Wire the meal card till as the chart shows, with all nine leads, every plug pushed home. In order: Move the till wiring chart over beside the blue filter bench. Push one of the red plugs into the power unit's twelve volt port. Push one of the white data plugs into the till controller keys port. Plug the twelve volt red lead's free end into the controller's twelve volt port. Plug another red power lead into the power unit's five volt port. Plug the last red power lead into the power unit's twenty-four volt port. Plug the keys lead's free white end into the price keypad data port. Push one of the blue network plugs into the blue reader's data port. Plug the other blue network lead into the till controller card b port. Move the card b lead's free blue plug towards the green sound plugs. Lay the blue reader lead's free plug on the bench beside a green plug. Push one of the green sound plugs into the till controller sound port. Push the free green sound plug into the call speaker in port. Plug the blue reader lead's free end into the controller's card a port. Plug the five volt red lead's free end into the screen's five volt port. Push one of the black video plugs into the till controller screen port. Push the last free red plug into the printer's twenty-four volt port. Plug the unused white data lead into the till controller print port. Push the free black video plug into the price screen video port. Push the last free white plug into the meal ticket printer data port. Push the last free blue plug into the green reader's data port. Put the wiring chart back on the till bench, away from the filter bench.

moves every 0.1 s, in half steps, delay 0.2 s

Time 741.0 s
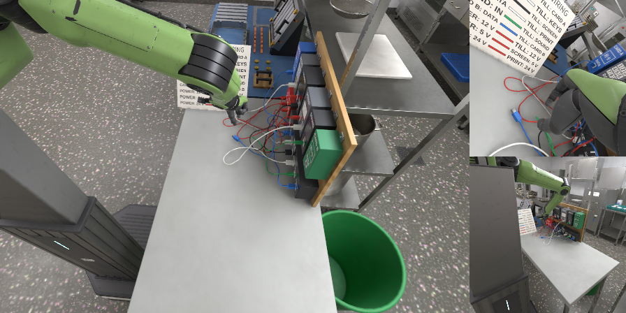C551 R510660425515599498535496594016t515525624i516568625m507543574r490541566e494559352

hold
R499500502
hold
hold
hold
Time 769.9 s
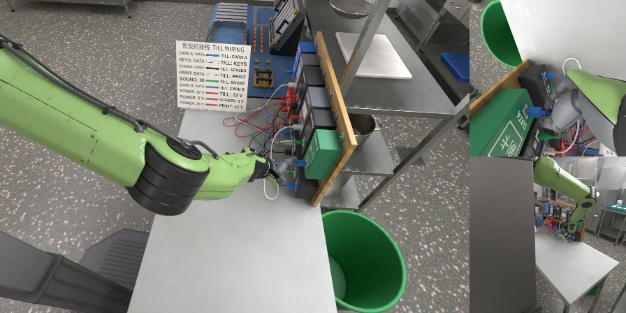C551 R554649364577512563492599490006t514531625i515561626m506544574r490540566e484568299

Rt501505500i501494500
Rt500505500i500494500
Rt500502499i500497499
Rt501510497i502489496m500500499r500500499
R500500500t502517494i503483494m500500497r500500497
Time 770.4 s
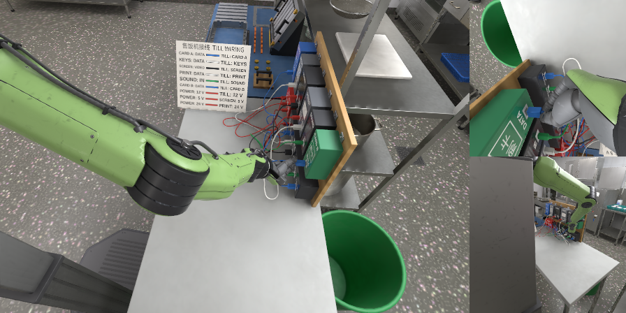C551 R554649364577512563492599490000t515537625i516555627m506544574r490540566e484568299

Rt501514496i502488496
Rt502517495i502487495m500500497r500500497
Rt501513497i501491497m500500497r500500497
Rm500500497
Rt502515496i502489496m500500497r500500497
Rt502517495i503486495m500500497
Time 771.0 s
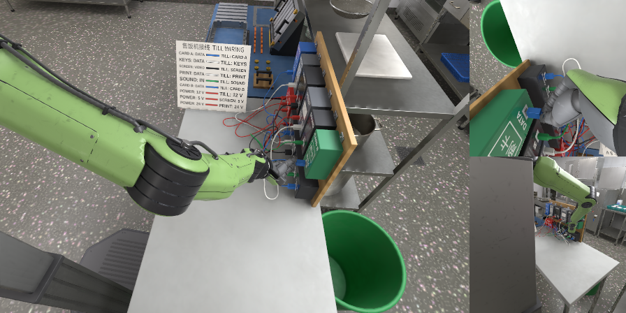C551 R554649363577512563492599490000t514536626i517552626m506544569r490540561e484568299

R504500499t502513496i502489496m500500497r500501497
R507498495t501514496i501487496m500500497
R511498496t501515495i500486495m500500497r500501498
R513498498500500498500t502517494i502484494m500501498r500501498
R515500499t503519494i503482493
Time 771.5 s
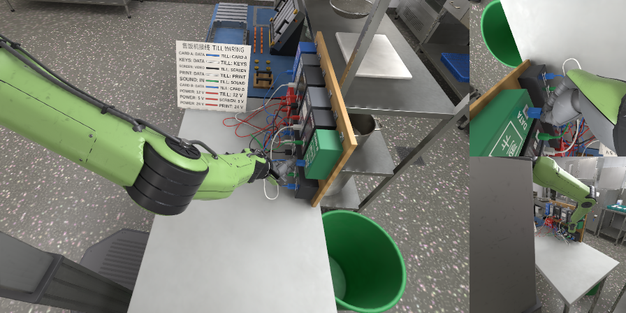C551 R554649363577512563492599490000t513538625i516553626m506544565r490541558e484568299

R517498497500500498500t504520493i504480492r500501499
R521498498t505521492i504479491
R525498497t503519493i501481492
R523498498500502498500t504515495i503483494r500500501
Rt504516494i503482493m500500501
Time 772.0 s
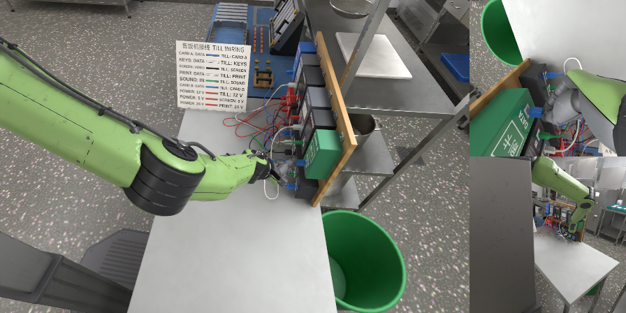C551 R555649363576511564493599491000t512539625i516554626m506545563r490543556e483569299

Rt505517494i504480492
Rt505518494i504479492
Rt505520493i504478491
R520496500
R525496499
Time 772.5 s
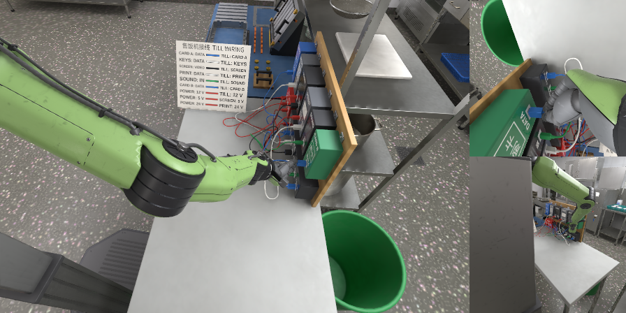C551 R555649363577511563493599492000t512539625i516554626m506545564r490543557e483569299

R529494499m500500499r500501499
R531494500501502496500e503500507
R531496500
hold
hold
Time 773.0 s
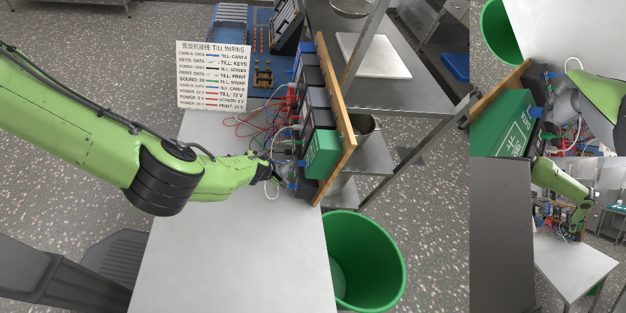C551 R555648363576510564493599493000t512540625i516555627m506545563r490544556e483570299

hold
R514498503496502499500t505519493i504478491
R501502504494502501500t504510496i502486495m500499503r500498503
R499504504t503498499i500500498m500498507r500497506
Rt502493499i499509499m500499507r500499507
Rt503493499i499511499m500501505r500498507
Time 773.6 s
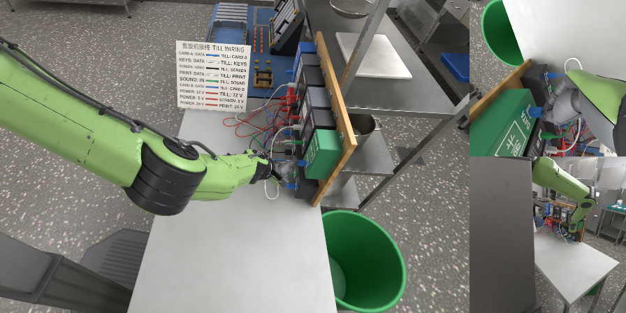C551 R555649363577512563492599490000t513537625i516553626m506544565r490542558e484568299

Rt502493500i499510500m500501504r500499505
Rt500497500i499504500m500500502
R500500498m500500502
R495498493498500502500i500499500
R487496485495502505500t500501500m500500501
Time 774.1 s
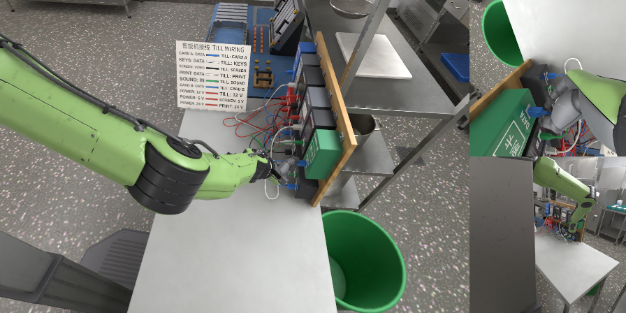C551 R555649363577512563493599490009t515530624i515564625m506544573r490540566e484568299

R476494479491506506500
R470494478487508504500
R464486485486512499500
R459478490489516496500t500496500i500503500
R454476497497522495500
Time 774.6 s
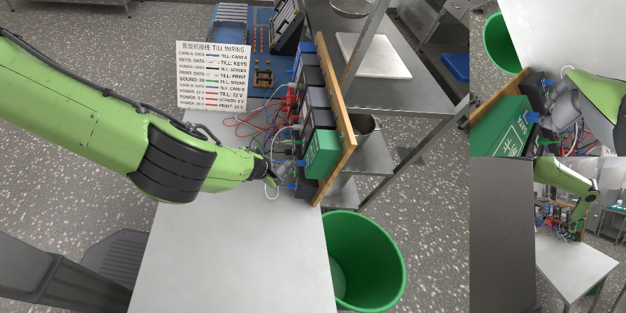C551 R551648359579518559489598484008t515531624i515563625m506544574r490540566e487559299

R455480499505526495500
R463482503513526496500
R471486502517526497500
R476488506518524500500
R478488508520524500500
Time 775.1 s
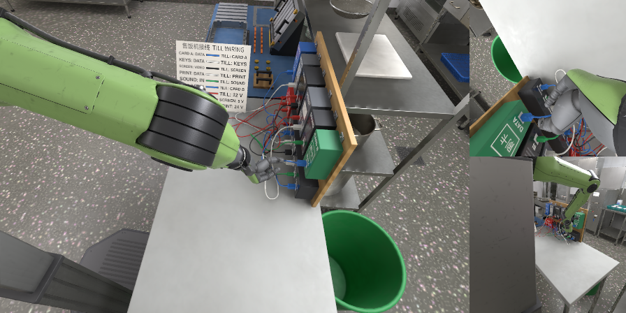C551 R539642357591515540489599488013t515527624i516566625m506544574r490540566e491552304

R478488510520524500500
R477490512520524500500
R477490514522524500500
R475492513522524502500
R472492517524524503500
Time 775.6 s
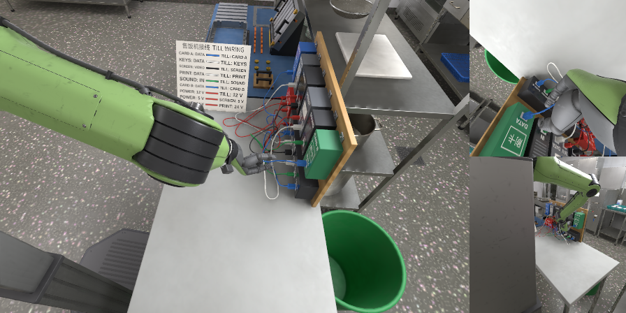C551 R534639359598509520489599510013t515527624i516566625m506544574r490540566e488558301

R469492521526528505500
R464492526529530506500
R460492529531530508500
R455494534533532510500
R449494541534534513500
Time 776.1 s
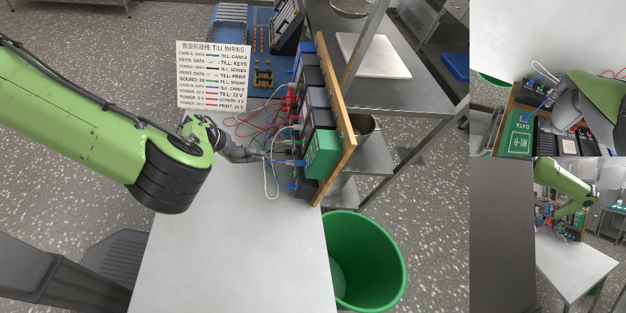C551 R525638363599512496491592537013t515527624i516566625m506544574r490540566e483570299

R446492548536534515500
R443492554536532515500
R439490559535530517500
R434488565537530519500
R432486568535528521500
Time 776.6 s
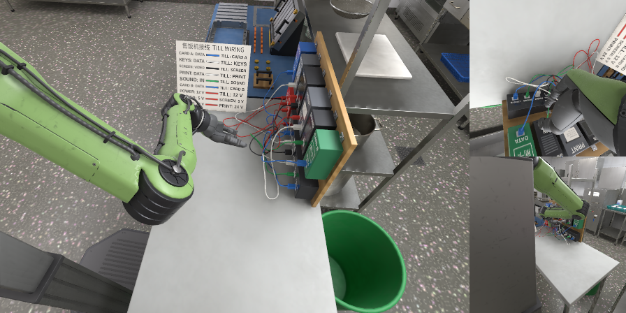C551 R510637375591530472496574567013t515527624i516566625m506544574r490540566e473589305

R431484572534526523500
R431482574532524525500
R431478572528520524500
R434476569526518523500
R437478563524516523500
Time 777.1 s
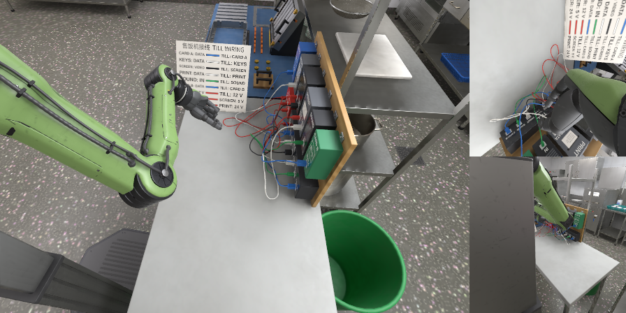C551 R490634394573559465503549587013t515527624i516566625m506544574r490540566e460605321

R443484552519514520500
R453488542513510517500
R473494523506504509500
hold
hold
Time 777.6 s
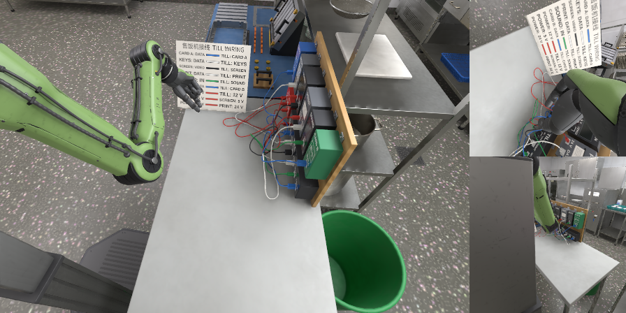C551 R475629409556576469506534594013t515527624i516566625m506544574r490540566e450610335

R500500500500500500500
hold
Rt500496501i499506501m500499504r500500501
Rt500484503i500519503m499503522r500499513
Rt500471501i503531501m498525542r499508537
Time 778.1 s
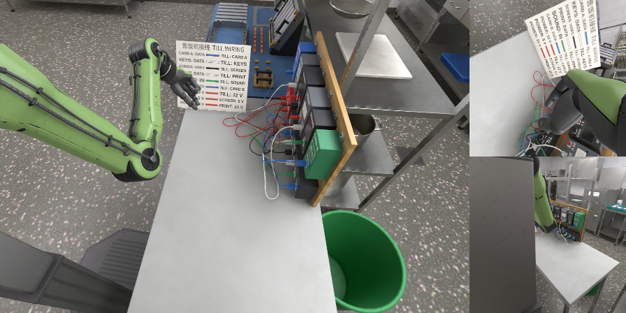C551 R475629409556577469506534594013t515527624i516566625m506544574r490540566e450610335

Rt500467498i502530498m497548543r497544553
Rt500476496i505521496m499557527r498561541
Rm500535509r499551516
Ri503503499m501519501r500527500
Rr500513498
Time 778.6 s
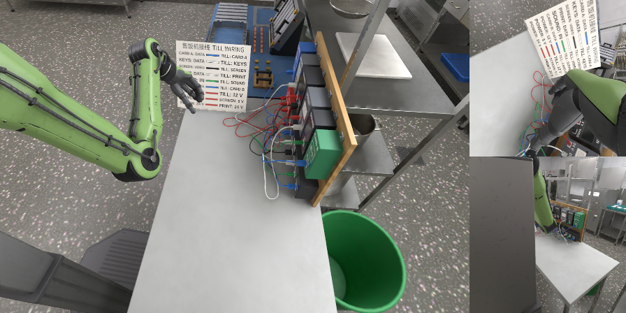C551 R475629409556577469506534594094t515490624i519603625m504595626r488587624e450610335

hold
B503500500
B510500500
B521500500
B533500501
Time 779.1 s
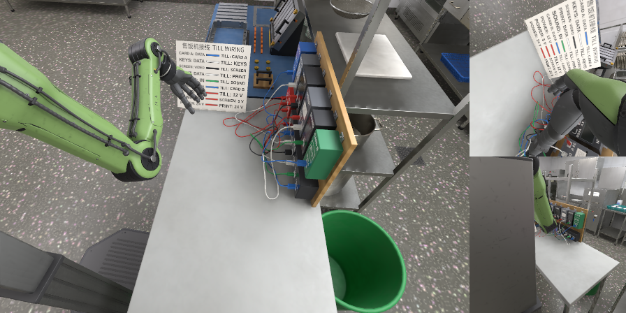C551 R475629409556577469506533594096t515488623i521603625m504606626r488607622e450610337

B543500501
B551500501
B558500501
B563500501
B565500501
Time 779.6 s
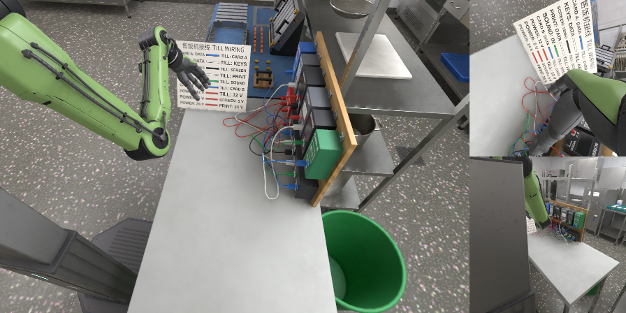C551 R478629431556577469506533594096t515488623i521602625m504606626r488607622e454610361

B565500501
B564500501
B560500501
B554500501
B547500501
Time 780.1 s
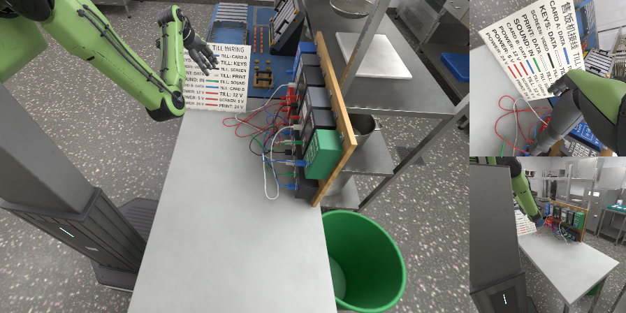C551 R483630467556577469506534594096t515488623i521602625m504606626r488607622e459610396

B539500500
B529500500
B517500500
B506500499
B500500490
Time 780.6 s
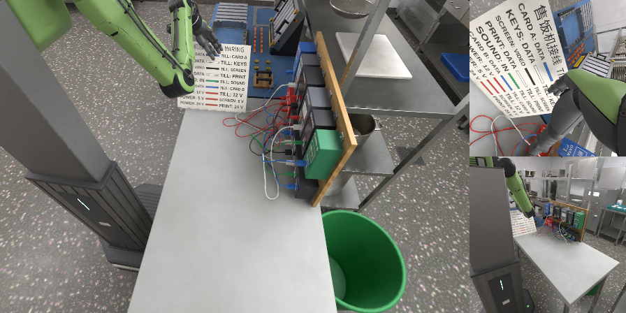C551 R486630489556577469506534594096t515488623i521602625m504606626r488607622e462610415

B499500475
R501500496 B500500458
B501500445
R502502500 B500500437
R500500498500502500500 B500500432
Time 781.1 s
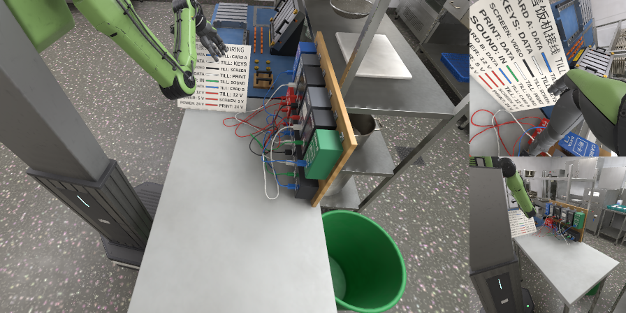C551 R492629481554577466512534593096t515488623i521602625m504606626r488607622e463610409

B500500432
B500500436
B500500444
B500500455
B500500470
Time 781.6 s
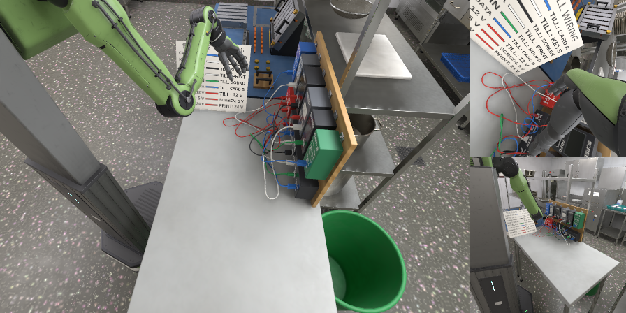C551 R511630447542577452537534587096t515488623i521602625m504606626r488607622e464610384

R498498502 B500500487
R499498504500498500500
hold
hold
hold
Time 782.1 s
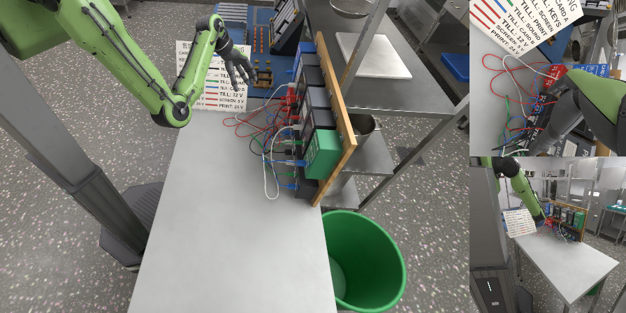C551 R515629437539577449543533584096t515488623i521602625m504606626r488607622e463610379

hold
hold
E507501
E529504
E562509
